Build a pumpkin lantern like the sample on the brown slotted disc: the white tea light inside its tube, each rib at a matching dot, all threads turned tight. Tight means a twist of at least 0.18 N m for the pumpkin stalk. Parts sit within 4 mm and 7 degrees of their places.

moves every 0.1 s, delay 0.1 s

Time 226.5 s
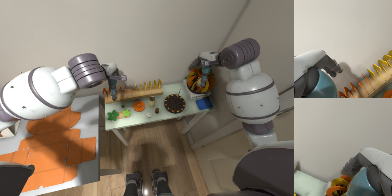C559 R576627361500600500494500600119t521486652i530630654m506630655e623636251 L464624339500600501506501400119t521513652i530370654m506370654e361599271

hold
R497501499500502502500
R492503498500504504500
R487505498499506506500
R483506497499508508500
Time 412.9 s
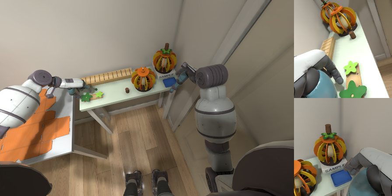C559 R545638356454588510541512590119t521486652i530630654m506630655e583656236 L395678362503600503417504445034t521480653i521404655m508446593e355609239

L501500500500500500500
hold
L500500500
L499502500
L499507500
L500512499
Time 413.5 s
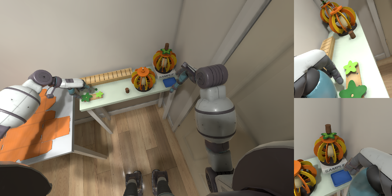C559 R545638356454588510541512590119t521486652i530630654m506630655e583656236 L395679362503600503417504445034t521480653i521404655m508446593e355609239

L500512499
L500510500
L500507500
L500504500
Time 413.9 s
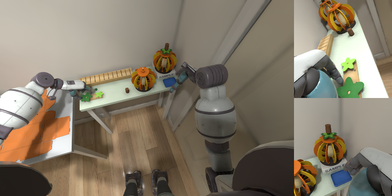C559 R545638356454588510541512590119t521486652i530630654m506630655e583656236 L395683362503600503417504445034t521480653i521404655m508446593e357611240

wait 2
Lt500498500i500502500
Lt500495500i500505500
Lt500495500
Lt500496500i500505500
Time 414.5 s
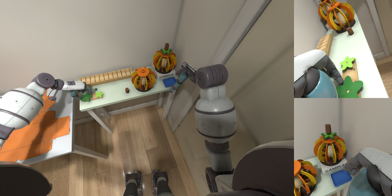C559 R545638356454588510541512590119t521486652i530630654m506630655e583656236 L395684362503600503417504445032t521478653i522406655m508446593e357611240

Lt500496500i500505500
Lt500501500i500502500
Lt500498500i500503500m500500498
Li500503499m500500496
Lt501495499i501504499
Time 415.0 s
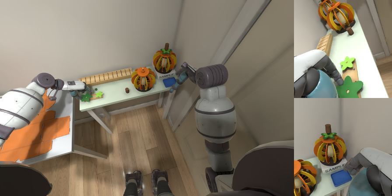C559 R545638356454588510541512590119t521486652i530630654m506630655e583656236 L395684362503600503417504445028t521476653i522409655m508446592e357611240

L500498500i501504499m500500496
L500494500m500500496
L500487500
L500482500
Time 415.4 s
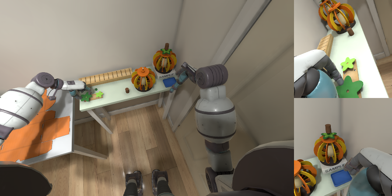C559 R545638356454588510541512590119t521486652i530630654m506630655e583656236 L395682362503600503417504445027t522475653i522410655m508445586e357611239

L500484500
L500490500
L500496500
hold
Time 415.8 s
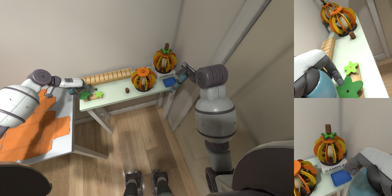C559 R545638356454588510541512590119t521486652i530630654m506630655e583656236 L395677362502600503417504445027t522475653i522410655m508445586e355609239

hold
hold
L509491503500499500500
L520482506
L537475512
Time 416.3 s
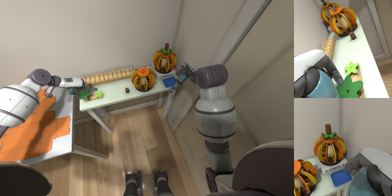C559 R546638356454588510541512590119t521486652i530630654m506630655e583656236 L396676362503600503417504445027t522475653i522410655m508446586e355608239

L550476516
L558477518500499500500
L559477519
L559477519500499500500
